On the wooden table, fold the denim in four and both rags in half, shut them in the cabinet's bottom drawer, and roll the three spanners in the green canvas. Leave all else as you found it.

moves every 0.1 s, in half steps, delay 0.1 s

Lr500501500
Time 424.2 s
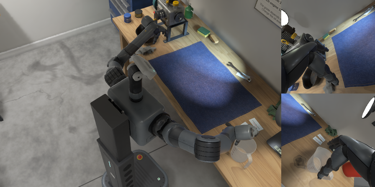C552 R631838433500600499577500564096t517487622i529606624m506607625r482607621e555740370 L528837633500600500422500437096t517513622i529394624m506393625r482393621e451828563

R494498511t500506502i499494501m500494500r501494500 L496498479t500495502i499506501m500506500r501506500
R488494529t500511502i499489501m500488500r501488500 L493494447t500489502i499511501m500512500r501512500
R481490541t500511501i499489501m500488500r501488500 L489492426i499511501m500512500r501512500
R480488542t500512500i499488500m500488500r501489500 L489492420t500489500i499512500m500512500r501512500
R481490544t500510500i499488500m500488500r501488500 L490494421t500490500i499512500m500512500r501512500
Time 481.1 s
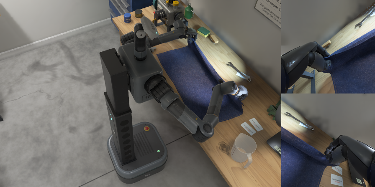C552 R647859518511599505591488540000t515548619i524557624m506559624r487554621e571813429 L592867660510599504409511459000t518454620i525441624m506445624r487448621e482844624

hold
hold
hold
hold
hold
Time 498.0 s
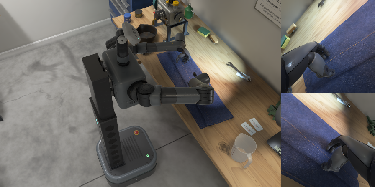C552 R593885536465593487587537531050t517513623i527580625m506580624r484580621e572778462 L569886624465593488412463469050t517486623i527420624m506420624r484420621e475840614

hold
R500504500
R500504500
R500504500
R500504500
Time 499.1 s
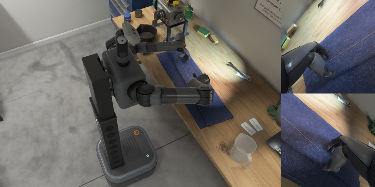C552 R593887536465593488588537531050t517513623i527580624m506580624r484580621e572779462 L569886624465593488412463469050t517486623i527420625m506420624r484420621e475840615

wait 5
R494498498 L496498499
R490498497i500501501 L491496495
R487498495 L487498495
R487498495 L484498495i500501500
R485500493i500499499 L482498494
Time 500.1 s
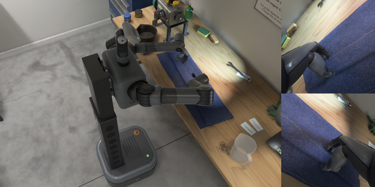C552 R591886535465593488587537531051t517513623i527581625m506580624r484580621e572779461 L567885623465593488412463469050t517486623i527419625m506420624r484420621e473840615

R487500495 L481500492
R485500493 L482500494
R487500495 L482500494
R487500495 L482500494
R485500493 L482500494
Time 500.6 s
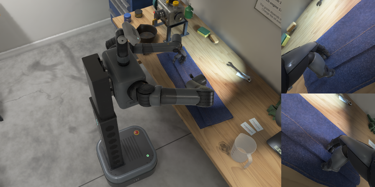C552 R587886534465593488587537531050t517513623i527580624m506580624r484580621e572779459 L562885621465593488412463469050t517486623i527420625m506420624r484420621e469842615

R485500493 L482500494
R487500495 L482500494
R487500495 L482500494
R487500495 L482500494
R487500495 L481500492
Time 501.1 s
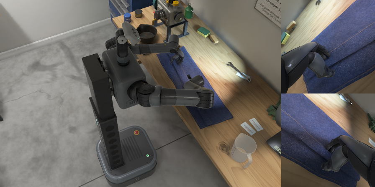C552 R583886532465593488587538531050t517513623i527580624m506580624r484580621e572779457 L557885620465593488412463469050t517486623i527420625m506420624r484420621e464843615

R487500495 L481500492
R485500493 L482500494
R485500493 L482502494
R487500495 L483500492
R487500495 L482500494
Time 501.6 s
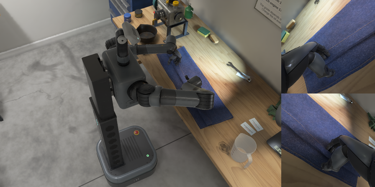C552 R580886531465593488587537531050t517513623i527580624m506580624r484580621e571779455 L552885618465593488412463469050t517486623i527420625m506420624r484420621e459844615

hold
R497500500 L496500499
hold
hold
hold
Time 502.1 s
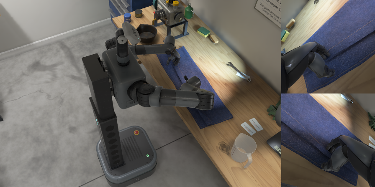C552 R578886530465593488587538531050t517513623i527580624m506580624r484580621e571779454 L550885617465593488412463469050t517486623i527420625m506420624r484420621e456844614

L500500500
Lm500499500
R497500498 L497500498
R491500495e500494497 L488500496
R485500493e499494502 L482500494
R482500494 L481500492m500501500
R482500494 L481500492
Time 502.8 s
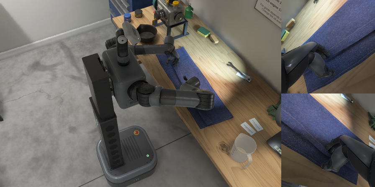C552 R576886530465593488587538531050t517513623i527580624m506580624r484580621e571778454 L549885616465593488412463469051t517486623i527420625m506419624r484420621e454844614

R485500493 L482500494
R485502493 L482502494
R482500494 L481502492
R482500494 L481502492
R484500495 L479502494m500501501
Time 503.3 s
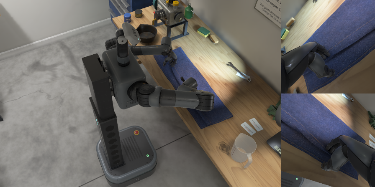C552 R572886528464593488587538531050t517513623i527580624m506580624r484580621e571778452 L544885614465593488412463469050t517486623i527420625m506420624r484420621e450845614

R484500495i500500501 L482500494
R485500493 L482502494
R485500493 L481502492
R482502494 L481500492
R482502494 L479500494
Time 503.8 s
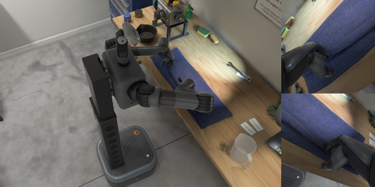C552 R568886526465593488587538531051t517513623i527581625m506580624r484580621e570779451 L539885613465593488412463469050t517486623i527420625m506420625r484420621e445845613

R483502492i500499499 L482500494
R483502492 L482502494
R482502494 L482502494m500499500
R484500495 L481502492
R485500493 L481500492m500499499
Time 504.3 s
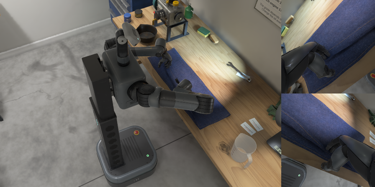C552 R563886525465593488587537531050t517513623i527580624m506580624r484580621e570779449 L534885611465593488412463469050t517486623i527420625m506420625r484420621e440845612

R487500495 L487500495
hold
R498500499500500500500m500499501 L498500499
hold
Lm500501500
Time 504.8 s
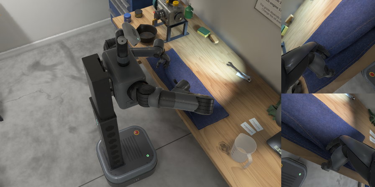C552 R561886524465593488587537531050t517513623i527580624m506580624r484580621e570780448 L531885610465593488412463469050t517486623i527420625m506419624r484420621e437845611

hold
Lm500501501
R500502500
L500498500
R500504500 L499482502
R498508499 L499466502
Rm500501499 L500474500
Ri500501501m500502500
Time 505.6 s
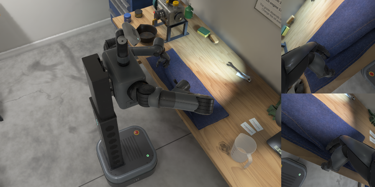C552 R561886524465593488588537531049t517513623i527579624m506578624r484580621e570780448 L531881610465593488412463469050t517486623i527420625m506420625r484420621e437844612

hold
Rm500502501
hold
Rm500502501
hold
Rm500503500 L503500500
Ri500502500
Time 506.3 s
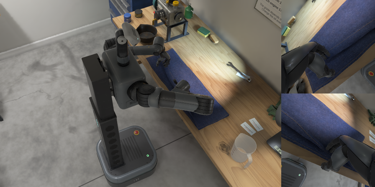C552 R561886524465593488588537531049t517513623i526579625m506579624r484580621e570780448 L530880610465593487412463469050t517486623i527420625m506420625r484420621e438844612

hold
Rm500503501
R498506499
L516494492
L546484480
L569478470
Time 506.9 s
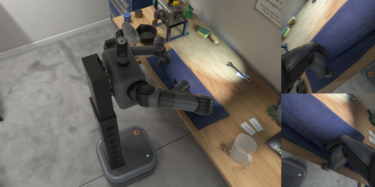C552 R561886524465593488588537531050t517513623i527580625m506580624r484580621e570780448 L533880608465593487412463469050t517486623i527420625m506420625r484420621e439845612

Rm500503501 L576476468
L575474469
L575474469
L558480474
Ri500502500 L528490487
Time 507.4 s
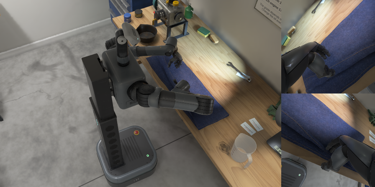C552 R561886524465593488588537531050t517513623i527580625m506580624r484580621e570780448 L553873600464593488413462469050t517486623i527420625m506420625r484420621e461846613

Rm500504501
hold
hold
Rm500504501
R500504500e502492507
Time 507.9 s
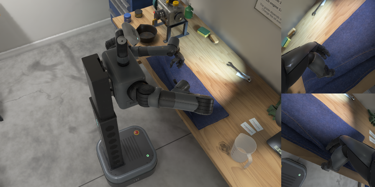C552 R561886524465593488588537531050t517513623i527580625m506580624r484580621e570780448 L555872599465593488412463469050t517486623i527420625m506420625r484420621e465845612

R508486503e499484507
R518470504 L501502496
R532474479i500500501m500501500 L496502469500508500500
R541490451i500499500m500497499 L494500439500514500500
R546498434 L491500424500516500500
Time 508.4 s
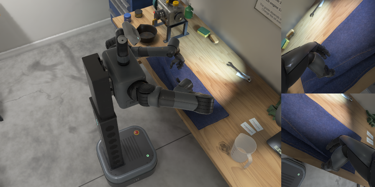C552 R566882521465593488587537531053t517513623i527582625m506583625r484580621e569776446 L554873595464593489411463473050t517486623i527420625m506420625r484420621e465845611

R547500433499500502500e477482452 L492500423500518500500
R546500437e476484456 L492502425500518500500
R547500440e477486462 L494500427500518500500
R546500437 L492500425500516500500
R542500439 L495502425500516500500
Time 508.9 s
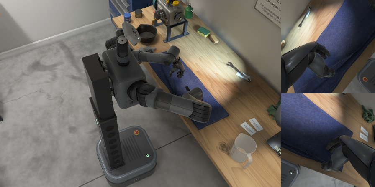C552 R580882502464592487587538531051t517513623i527580625m506580624r484580621e561771430 L552873572463593496408463489050t517486623i527420625m506420625r484420621e469848606

R525506461e484508472 L509510426
R510512487e496516489 L527518427
R503516500e503514500 L535524429
R500512503 L533522435
R499506502 L519514459
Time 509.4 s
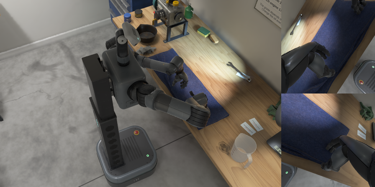C552 R583885497464592487587538531051t517513623i527580625m506580624r484580621e559774427 L558877553462593498408462493050t517486623i527420625m506420625r484420621e479850597

L505504487
L500500500498500499500
R499500502
L499500502
hold
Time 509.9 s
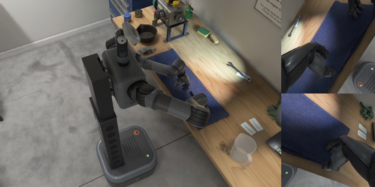C552 R583885497464593487587538531051t517513623i527580625m506580624r484580621e559774427 L559878551463593497407463493050t517486623i527420625m506420625r484420621e480850596

hold
R498502499
hold
R500500500
hold
hold
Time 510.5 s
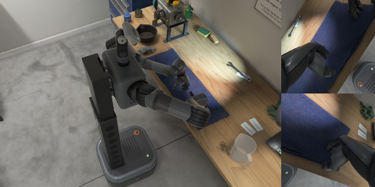C552 R583885497464592487587538531051t517513623i527580625m506580624r484580621e559774427 L559878551463593497407463493050t517486623i527420625m506420625r484420621e480850596

R500500500
R499502502
R497504500
R498506499
R498506499
R498504499
hold
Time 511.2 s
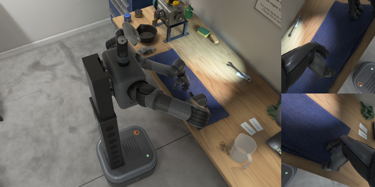C552 R583886497464593487587538531050t517513623i527580625m506580624r484580621e560775427 L559878551463593497407463493050t517486623i527420625m506420625r484420621e480850596

R497504498
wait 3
R498504499
hold
hold
L484504523
L470510545
Ri500501501 L463512554
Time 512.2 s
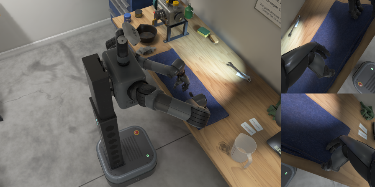C552 R583886497465593488587537531050t517513623i526579624m506580624r484580621e560775427 L557878553463593497407463493050t517486623i527420625m506420625r484420621e478850598

L463512554
L464510553
Ri500502500 L464510553
L464512553e448488531
L463512554
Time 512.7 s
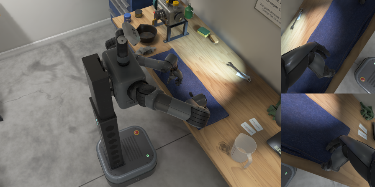C552 R583886497465593487588537531050t517513623i526579625m506580624r484580621e560775427 L547881567463593497407463493050t517486623i527420625m506420625r484420621e464850605

L464512553
Ri500502500 L465510551
L470506545
L474504536
Ri500502500 L477502533
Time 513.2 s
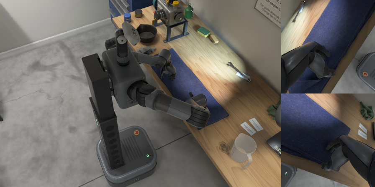C552 R583886497465593487588537531050t517513623i527579625m506580624r484580621e560775427 L538884581463593497407463493050t517486623i527420625m506420625r484420621e449846612

L477500533
Ri500503500 L475502532
L477502533
L477500533
L478500531
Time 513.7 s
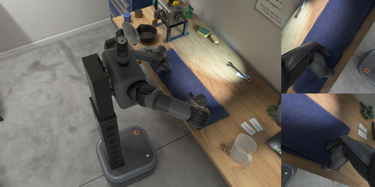C552 R583886497465593487587537531050t517513623i527580624m506580624r484580621e560775427 L531884591463593497407463493050t517486623i527420625m506420625r484420621e439842615

L481500531
L484500530
L485500532
L485500532
L485500529
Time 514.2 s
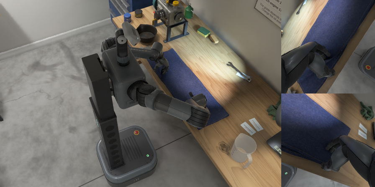C552 R583886497465593487587537531050t517513623i527580624m506580624r484580621e560775427 L526884600463593497407463493050t517486623i527420625m506420625r484420621e432838616

L487500530
Ri500503501 L484500530
L485500532
L485500532
L487500530
